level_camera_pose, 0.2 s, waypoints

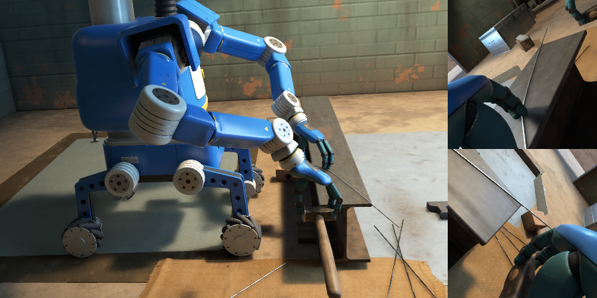R 187 571 1101, -6 99 -10, 99 5 -11, 58, tips 15 11 125, 25 79 125, 0 89 126. L 243 576 1421, 4 97 -23, -72 19 67, 62, tips 14 -10 124, 21 -84 125, 8 -89 125. Base. Camera 784, -3 33 94, 100 8 0
R547643525494599490599505489058t500500500i500500500m500500500 L561644605504597477428519567062t500500500i500500500m500500500 B500500500

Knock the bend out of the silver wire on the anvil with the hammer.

R539643528492599490597506477043t503534493i496483497m504485497 L559650606497598481428511569062t501501501m498500504
